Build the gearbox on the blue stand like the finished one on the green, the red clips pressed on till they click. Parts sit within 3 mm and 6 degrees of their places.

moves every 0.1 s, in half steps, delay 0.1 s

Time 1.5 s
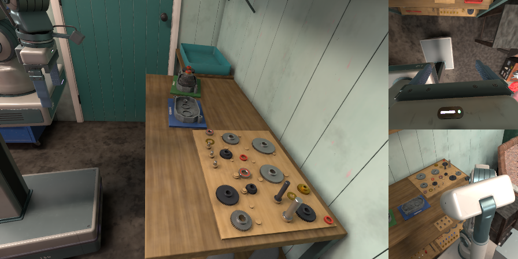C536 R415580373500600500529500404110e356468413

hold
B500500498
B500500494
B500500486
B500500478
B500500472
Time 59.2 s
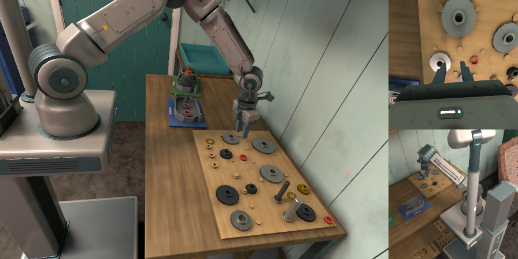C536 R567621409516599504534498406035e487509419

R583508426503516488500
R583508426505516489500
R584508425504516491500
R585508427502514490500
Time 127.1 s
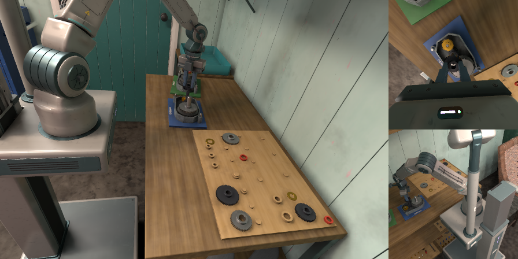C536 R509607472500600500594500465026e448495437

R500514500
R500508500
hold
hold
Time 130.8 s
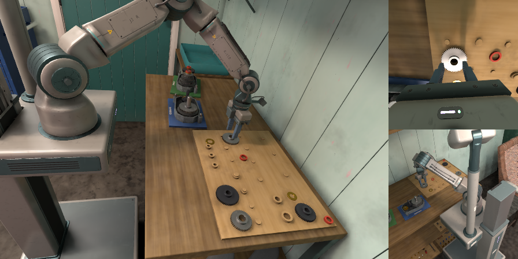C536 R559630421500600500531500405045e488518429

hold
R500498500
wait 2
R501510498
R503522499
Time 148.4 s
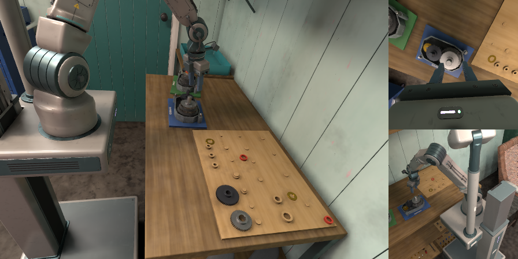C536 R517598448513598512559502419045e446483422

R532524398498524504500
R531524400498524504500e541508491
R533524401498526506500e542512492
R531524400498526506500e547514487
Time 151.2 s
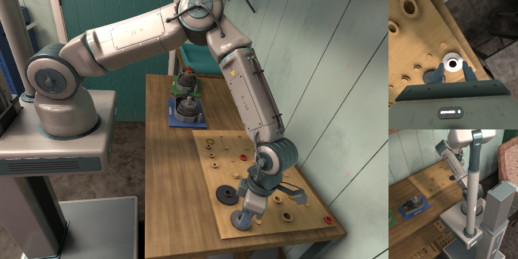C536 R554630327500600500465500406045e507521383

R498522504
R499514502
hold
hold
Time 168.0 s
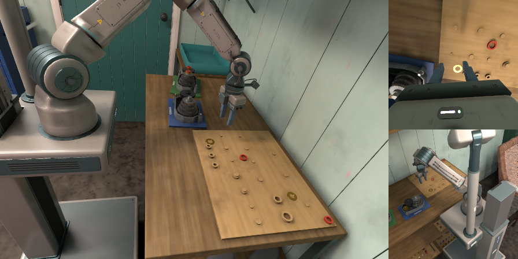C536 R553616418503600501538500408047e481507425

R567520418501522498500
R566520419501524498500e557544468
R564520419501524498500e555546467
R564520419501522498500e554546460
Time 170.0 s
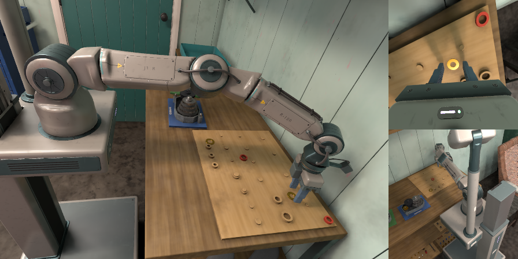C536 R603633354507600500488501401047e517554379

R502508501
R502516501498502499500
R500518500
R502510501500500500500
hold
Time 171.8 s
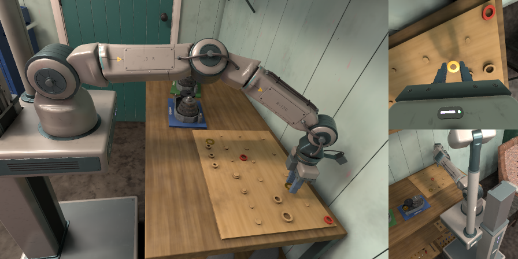C536 R598629360507600500491500400031e515544388

R434480581499482502500
R433480582499482502500
R433480582499482502500
R435480583500480500500
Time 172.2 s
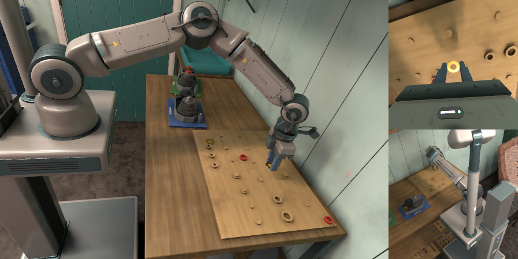C536 R585625378507600500504500400031e505528405

R436482581500480500500e449450554
R436482581499478502500e446454551
R435482583499478502500e445454542
R435480583502478501500e445456538
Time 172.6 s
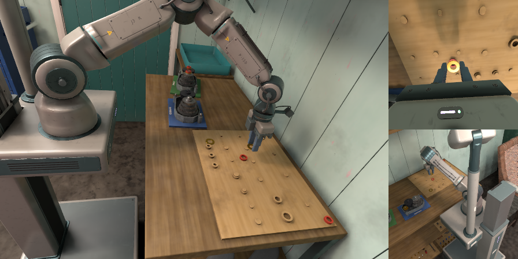C536 R569620398507600501521499402031e491513419

R434480581502478501500
R434482581499478502500
R436482581499478502500
R435482583500478500500
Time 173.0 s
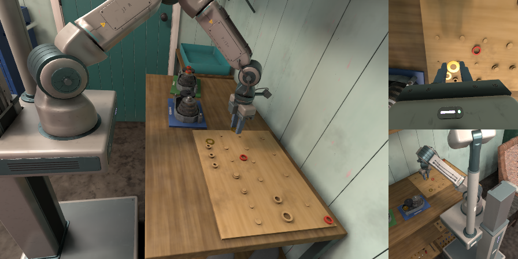C536 R555616416506600502537500407031e479504426

R436480581500478500500e441472527
R436480581500478500500e441476527
R436482581500478500500e443478522
R435482583500480500500e444478520
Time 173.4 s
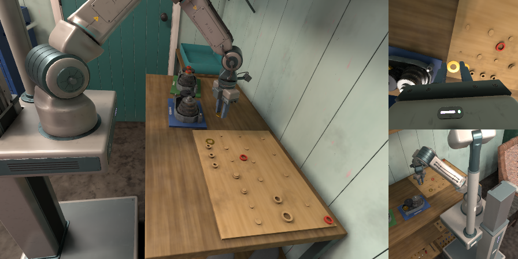C536 R541612434506600503552500415031e466499431

R435480583501480503500e445482518
R434482581499480502500
R436482581500482500500
R436482581500484500500
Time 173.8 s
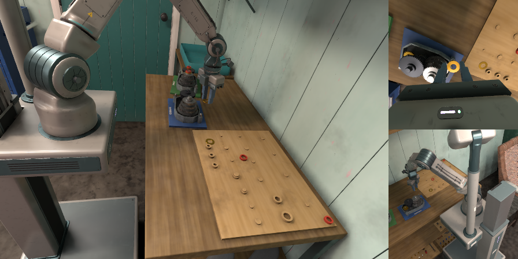C536 R527608452505600504564500423031e454495435

R436484580502484501500
R440490575502486501500
R453502561500490500500
R468518541500494500500
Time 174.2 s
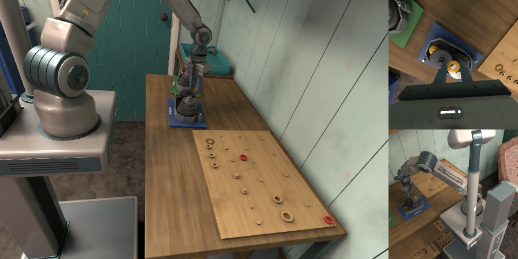C536 R515605467505600505572500430031e447494436

R484520522e492512518
R495510507
hold
hold
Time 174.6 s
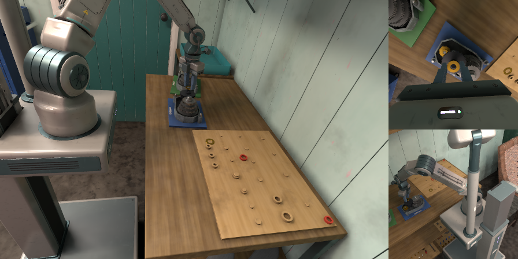C536 R510608473505600505573500432031e444496440

hold
R499502497
R497506497
R499508497
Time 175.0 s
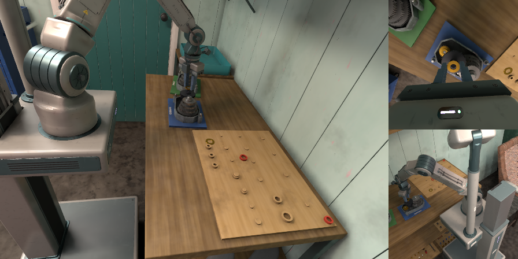C536 R510609473505600505573500432031e444496440

R499510497
R501512498
R500512500
R500508500
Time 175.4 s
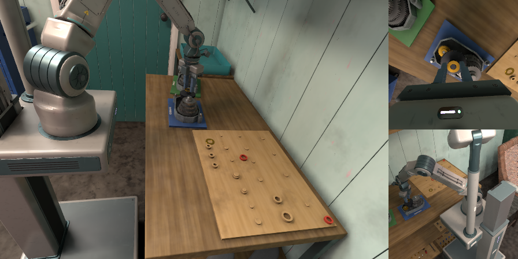C536 R510611472505600505573500432031e445496440

hold
hold
hold
R500504500
R500510500500500500510
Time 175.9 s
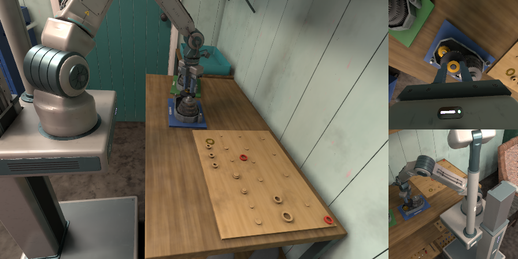C536 R510612472505600505573500432031e446497441

hold
hold
hold
R502478496
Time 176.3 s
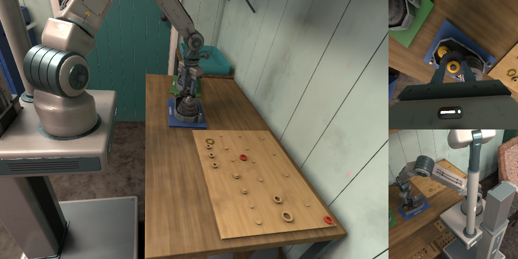C536 R510613472505600505573500432041e446497441

R505456489500498500510
R515448465499496502500
R527458440497492501500
R539482423497490501500
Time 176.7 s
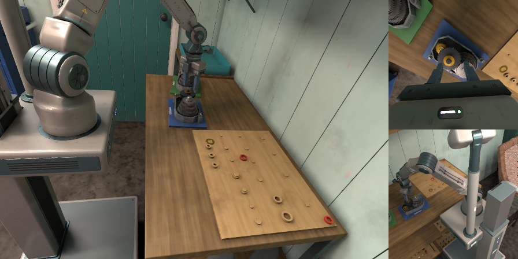C536 R512605467504600505575500434051e445493437

R541504413497490501500e532492475
R540520410497490501500
R541526413497490501500
R542530411497490503500
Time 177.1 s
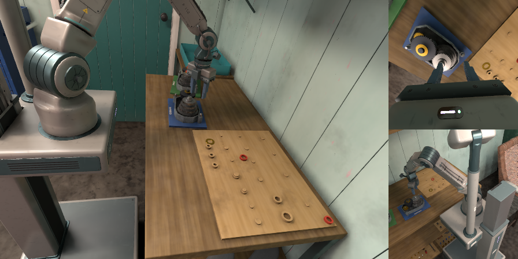C536 R522607446503600503580500441051e455491429

R542530411497488503500
R538534414497488501500e552514479
R537538416497490501500e553520481
R535548421497490501500e559526479
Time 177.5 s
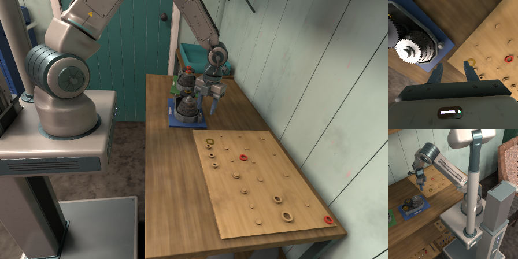C536 R530614428501600501585500447051e467494424

R535556428497490501500e563530479
R527562440497492501500e561536484
R520566457500492500500e555538488
R510558476
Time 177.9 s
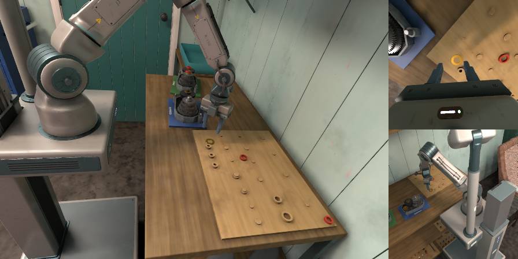C536 R536628415500600500589500454051e480501421

R505542489500498500500
R502522496
hold
hold
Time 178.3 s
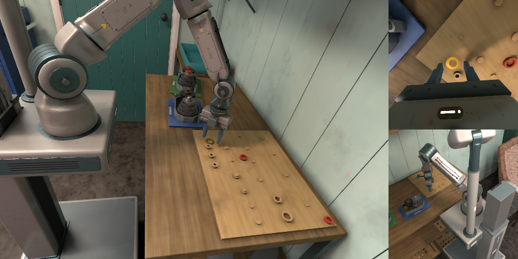C536 R537634413500600500589500454051e484505420

hold
hold
R498510499
R497518501
R499518502
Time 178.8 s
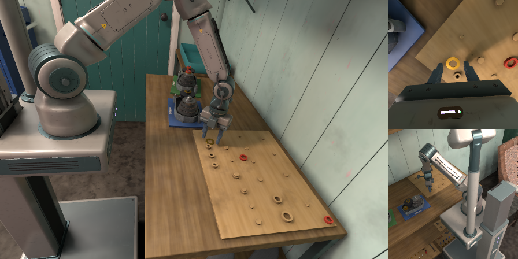C536 R537636413500600500589500454051e484506420

R500510500
R501504498
hold
hold
R500500500498500499460
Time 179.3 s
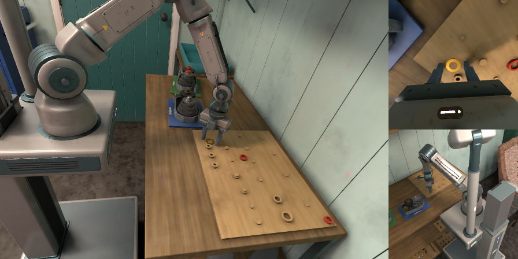C536 R537637413500600500589500454051e485507420

R500500500500500500460
R500500500500500500464
hold
R498488504
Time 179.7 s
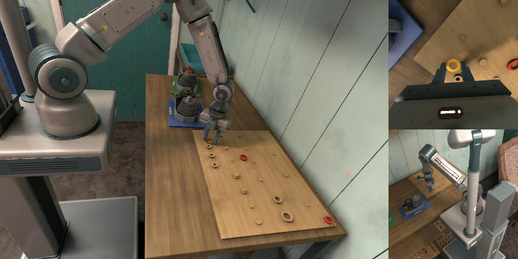C536 R537637413500600500589500454036e485507421

R494466508500502500500
R486448522500506500500
R473440545500512500500
R463438563500516500500
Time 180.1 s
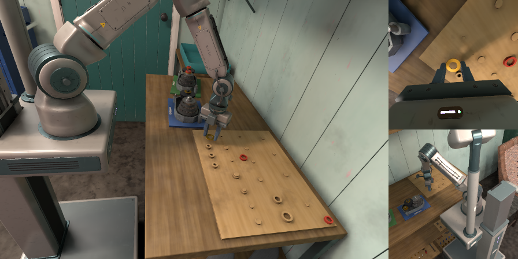C536 R535629417500600500587500451036e477501423

R457440571499518502500e427470534
R456444575499520502500e427476534
R455446577500522500500e427476528
R455446577500522500500e430478523
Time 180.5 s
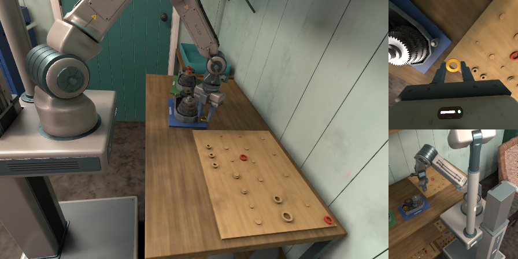C536 R526616433500600500580500439036e461494429

R455446577500520500500e433480520
R456456575500520500500e440486518
R456472573500516500500e451494519
R464494559500512500500e467506521
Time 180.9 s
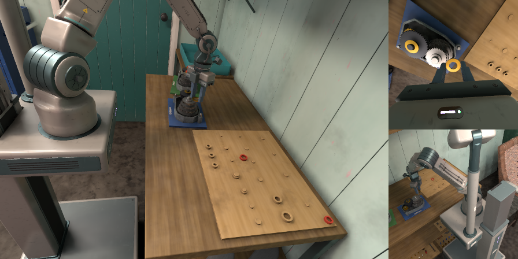C536 R517606447500600500570499429036e450491432

R478518536
R491524516
R498514504502502501500
hold
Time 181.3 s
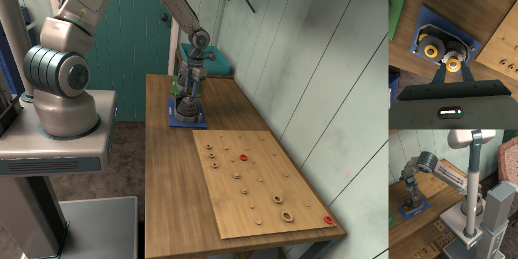C536 R512608456500600499566499425036e447493436

hold
hold
R499502497
R498504495
R497506497
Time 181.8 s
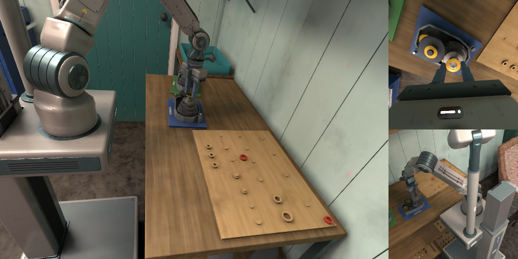C536 R512609456500600500566500425036e447493436

R498508499
R500512500
R501514498
hold
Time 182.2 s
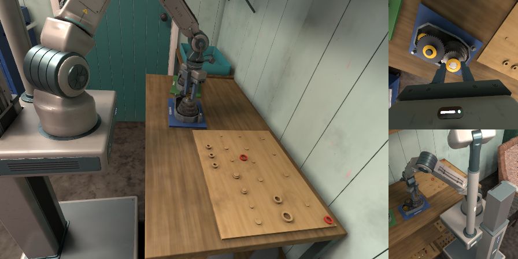C536 R511611455500600500566500425036e448494437

hold
hold
R500506500
R500510500500500500510
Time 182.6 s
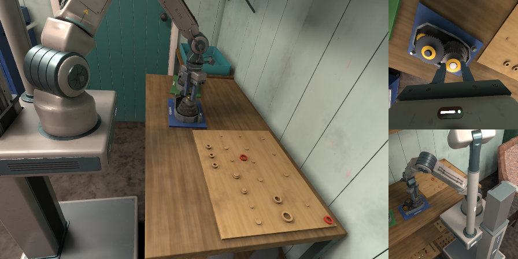C536 R511612455500600500566500425036e448494437

R500508500
hold
R501500498
hold
hold
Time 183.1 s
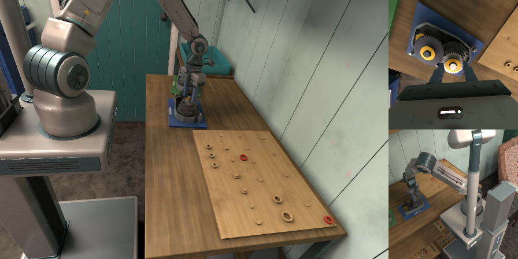C536 R511613455500600500566500425046e449495437

hold
R503474499
R508450490500502500492
R528444469502506496500
R550454447500510494500e505482474
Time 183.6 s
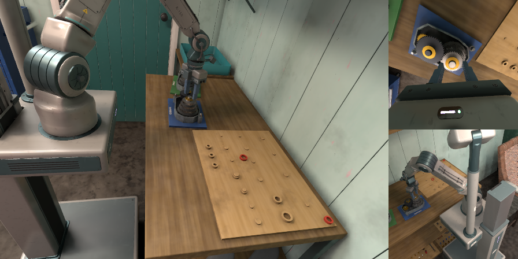C536 R513607454501600500565500424038e447491433

R565476432500514494500e521494481
R573496424501514492500e539502484
R575512419502516490500e550508484
R574518421502516490500e553512483
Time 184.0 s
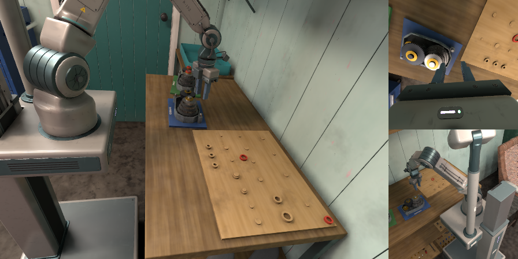C536 R527602439507600501557497418038e455491429

R574520422502516490500e555516482
R574520422503518488500e555518482
R574520421503518488500e557520478
R574520421503518488500e558522475
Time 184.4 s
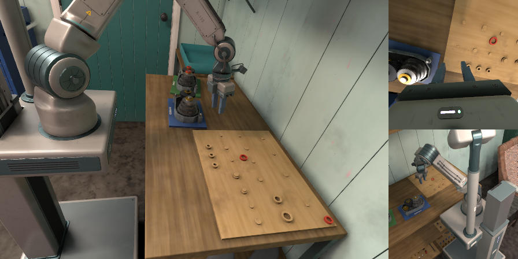C536 R543607421514599501546495411038e467495425

R576520421503520488500e559524473
R574520422503520488500e558526470
R574520422503520488500e557528468
R574520421503520488500e558530466
